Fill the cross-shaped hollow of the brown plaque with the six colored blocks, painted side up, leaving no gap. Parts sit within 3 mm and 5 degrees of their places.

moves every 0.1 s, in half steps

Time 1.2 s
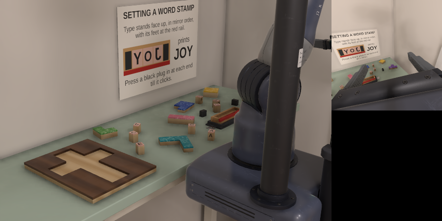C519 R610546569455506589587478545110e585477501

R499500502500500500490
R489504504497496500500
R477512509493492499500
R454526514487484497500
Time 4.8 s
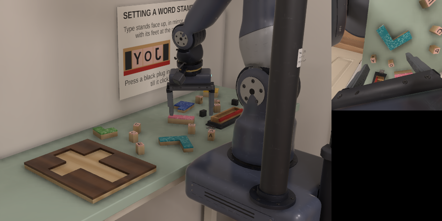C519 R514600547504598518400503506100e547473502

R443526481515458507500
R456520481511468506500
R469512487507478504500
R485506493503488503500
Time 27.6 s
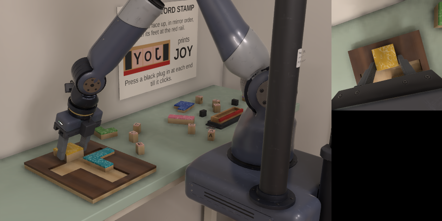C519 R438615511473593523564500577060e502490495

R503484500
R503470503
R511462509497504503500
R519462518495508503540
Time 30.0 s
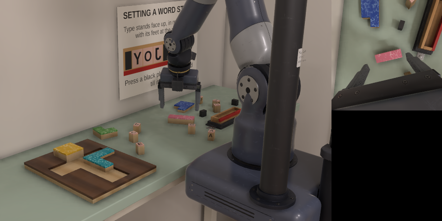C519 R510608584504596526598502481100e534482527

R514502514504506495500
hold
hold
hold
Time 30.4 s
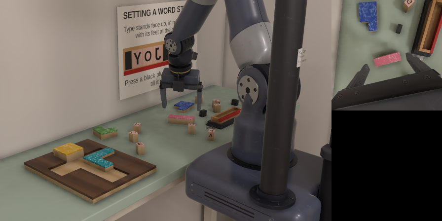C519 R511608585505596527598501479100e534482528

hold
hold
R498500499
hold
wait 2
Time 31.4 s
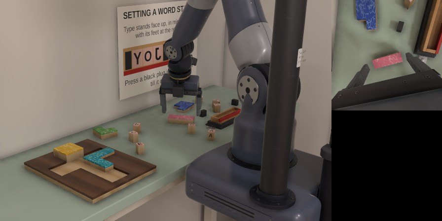C519 R510613586505596528598501478100e532484531

R503530500
R501520498
R501510498
R500504500501500498500
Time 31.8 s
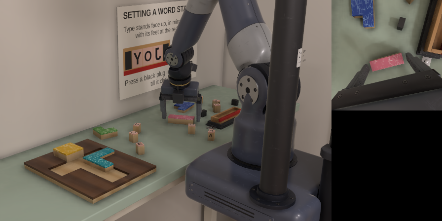C519 R511617586505596528598501478100e530487535

hold
hold
hold
R501500498500500500476
hold
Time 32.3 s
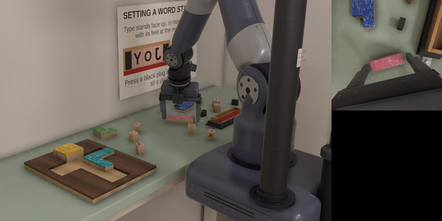C519 R510618586506596528598501478096e530487535

hold
hold
hold
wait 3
R503478500
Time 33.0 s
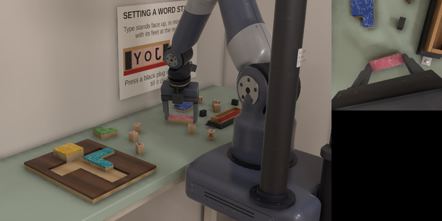C519 R510618586506596528598500478082e530487535

R501456498
R493446489500496500500
R484448479500490500500
R469458462500484500500
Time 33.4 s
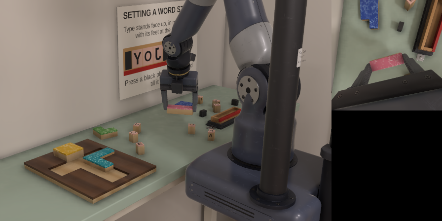C519 R509607584505596528598500482082e534482526

R454470446499476502500
R442486432499470502500
R434496422500466500500
R431500420500464500500
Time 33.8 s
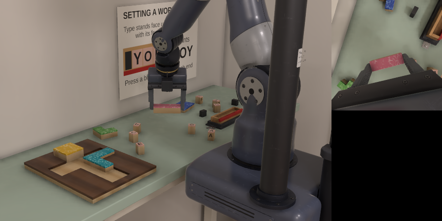C519 R497603570499596529600500503082e533479517

R431500417499464502500
R433500418499464502500
R431500417499464502500
R430500416499462502500
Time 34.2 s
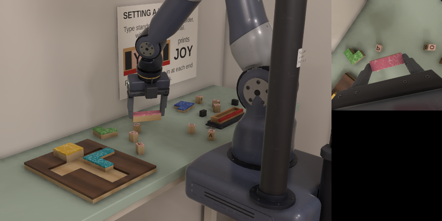C519 R482603551491596528596500529082e529478510

R431500420497464500500
R431500420497464500500
R431500417499462502500
R430500416499462502500
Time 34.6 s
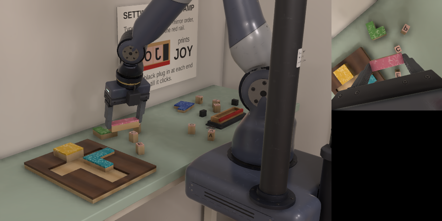C519 R467603534484596524584500554082e524479504

R431500420499464502500
R439502429499468502500
R449504439499472502500
R462506455499480502500
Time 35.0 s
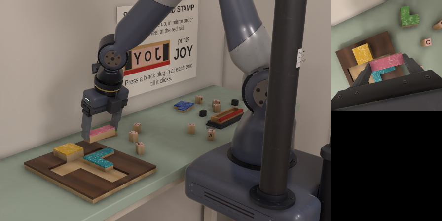C519 R454604518479596519568500573082e518480499

R476510472500488500500
R489512488
R497512497499498502500
R502508501
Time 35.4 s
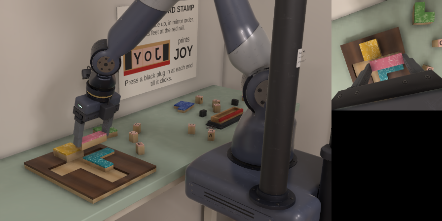C519 R450606514478596518564500577082e514482498

hold
hold
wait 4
R503498503
hold
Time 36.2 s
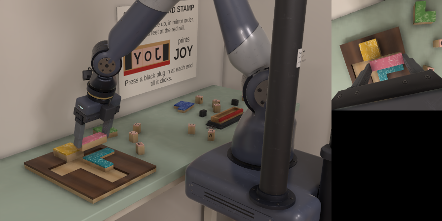C519 R450607514477596518564501577082e514482498

hold
hold
R500500500
R498502499501500498500
R498506499
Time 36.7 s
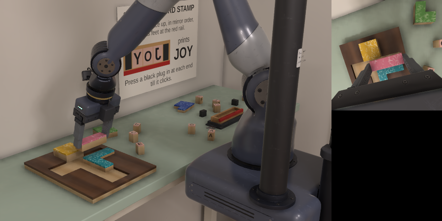C519 R450608514478596518564500577082e514483498

R500508500
R503510500
R503510500
R502510501
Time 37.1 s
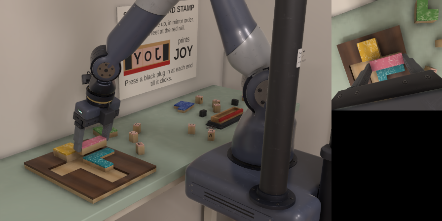C519 R450610514478596518564500577082e512484498

R502510501
R503510500500502500500
R503510500
R501510498
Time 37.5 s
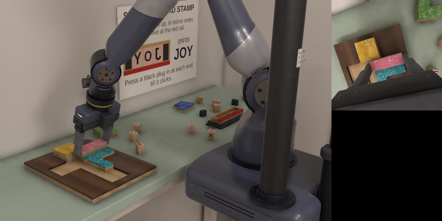C519 R450612514478596519565500576082e510485498

R501508498
R502506501
R503506503
R503506503
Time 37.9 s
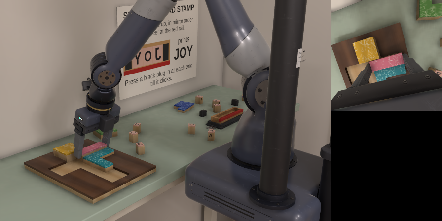C519 R450614514478596519565500576082e508486498

R502506501
R502506501
R502498501
hold
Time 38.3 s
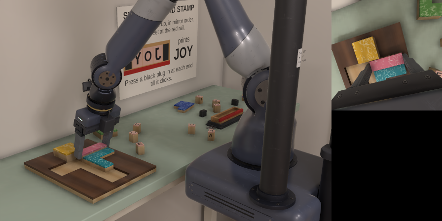C519 R450615514478596518565500576082e508486498

hold
hold
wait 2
R503500500500500500510
R503500500500500500507
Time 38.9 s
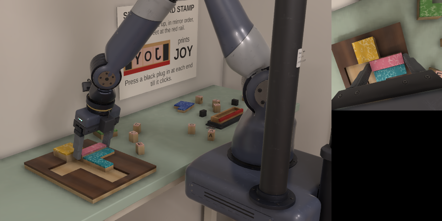C519 R450615514478596519565500576089e508486498

hold
R502498501
R502496501
R502482501
R503468503499502502500
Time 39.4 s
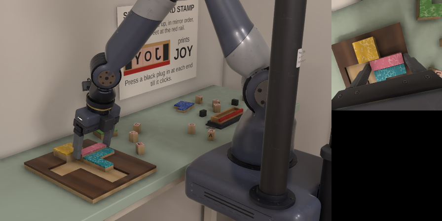C519 R450613514478596519565500576089e509485498

R511462512499506502500
R522464523497514500460
R537468541496526502460
R552478556493538505460
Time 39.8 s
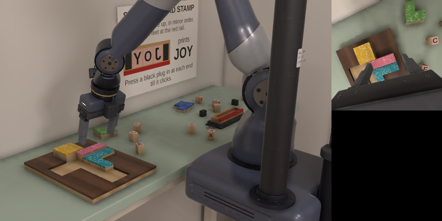C519 R454606519479596519573502569076e517481500

R567488573492550506468
R575496582492556506500
R578498588492558506500
R579500589492560506500
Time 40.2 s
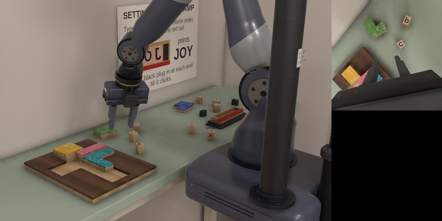C519 R469604536482596520593510535044e525478506

R579500589494560508500
R579500589495560509500
R579498589495560509500
R579498589495560509500
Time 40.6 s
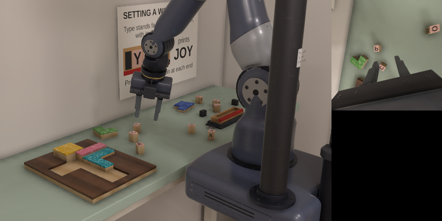C519 R484604553485596522599516496044e532477512

R578498588497558510500
R579500589495558512500
R579500589495558512500
R579500589495558512500
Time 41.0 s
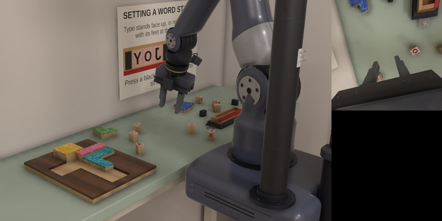C519 R503604574487596524583524449044e538478520

R578500588497558513500
R578500591496560515500
R577498589496558515500
R578498588496558515500
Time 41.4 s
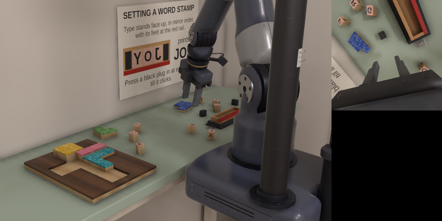C519 R519604593487596526551529419044e544481529

R579500589494560516500
R579500589494558516500
R578500588494556516500
R576498587496556517500
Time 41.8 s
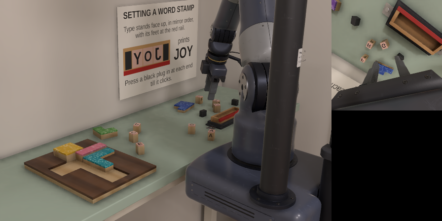C519 R536604612486595527508528404044e551485540

R576498587495558519500
R578500585493558518500
R578502585493556518500
R578504588493556521500
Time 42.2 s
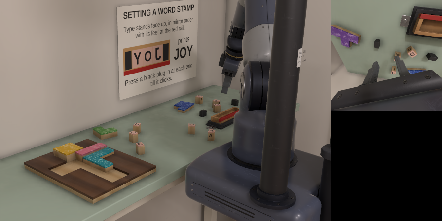C519 R553604631485595528464521409044e560493551

R578506588493556521500
R576508584493556521500
R567508573492550519500
R557510563493542518500
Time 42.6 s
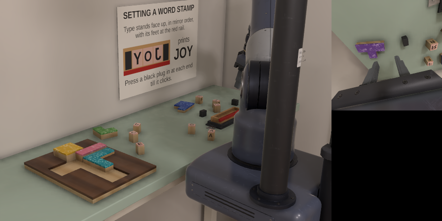C519 R569606649481594528428506431044e569505562

R540508546495530512500
R525504529498520506500
R510500513500508503500
R503498503
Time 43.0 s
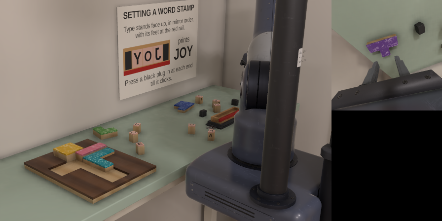C519 R575608657479594529418499443044e573513566

hold
hold
hold
hold
R498498496
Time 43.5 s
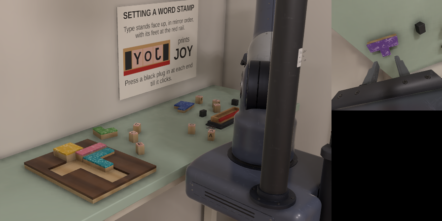C519 R576608657479593529418500443044e573512566

hold
R497498497
hold
hold
hold
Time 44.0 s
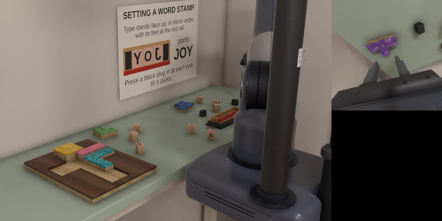C519 R575608657479593529418500443044e573512566

R500512497
R500526497
R498534499
R500534500
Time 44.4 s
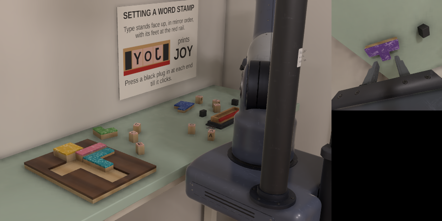C519 R575613657479593529418500443044e573514568

R500528497
R500520497
R498512499
R500504500
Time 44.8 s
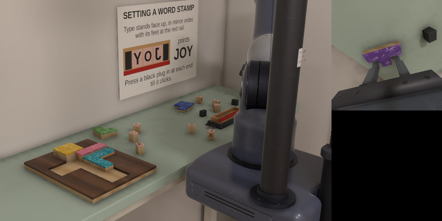C519 R575618657479593529418500443044e573517569

hold
R500498497
R500498497500502500476
hold
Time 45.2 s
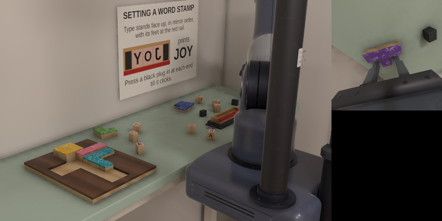C519 R575618657480593529418500443038e573517569

hold
hold
hold
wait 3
R498478499
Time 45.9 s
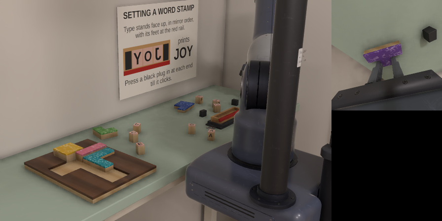C519 R575618657480593529418500443026e573517569

R498456496500498500500
R492444488500496500500
R482448478500494500500
R468458460500488500500
